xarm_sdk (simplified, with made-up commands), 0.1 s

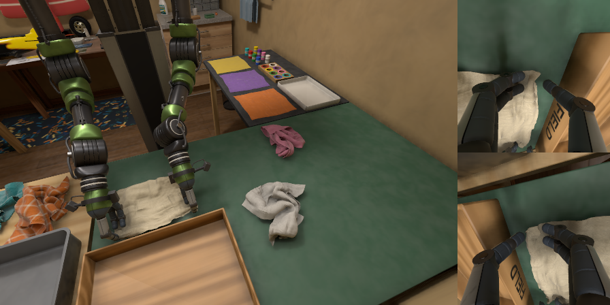R 611 -160 27, 26 0 -97, -96 7 -26, 28, tips 0 -23 145, 12 22 147, -12 22 147. L 601 67 27, 26 -1 -97, 96 10 25, 29, tips 0 24 146, 12 -22 146, -12 -22 146. Base. Camera 986 84 600, -69 21 -70, 32 95 -4
right.set_servo_cartesian([610.6, -159.6, 26.5, -165.1, 1.1, -94.0])
right.set_gripper_position(186)
right.move_thumb(0.0, -23.0, 145.4)
right.move_index(11.5, 21.7, 147.0)
right.move_middle(-11.5, 21.6, 146.9)
left.set_servo_cartesian([601.2, 67.3, 27.1, 165.3, 2.0, 95.4])
left.set_gripper_position(195)
left.move_thumb(0.0, 23.7, 145.6)
left.move_index(11.5, -22.2, 146.3)
left.move_middle(-11.5, -22.5, 146.3)
base.move(0.0, 0.0, 0.0)

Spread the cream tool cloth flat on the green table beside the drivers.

right.set_servo_cartesian([607.1, -163.8, 40.6, -167.2, 0.9, -94.5])
right.set_gripper_position(268)
right.move_thumb(0.0, -29.0, 145.3)
right.move_index(11.5, 28.2, 146.9)
right.move_middle(-11.5, 28.1, 146.9)
left.set_servo_cartesian([597.6, 71.1, 41.3, 167.4, 1.8, 95.4])
left.set_gripper_position(271)
left.move_thumb(0.0, 29.2, 145.5)
left.move_index(11.5, -28.1, 146.2)
left.move_middle(-11.5, -28.4, 146.3)
base.move(0.0, -0.3, 0.0)
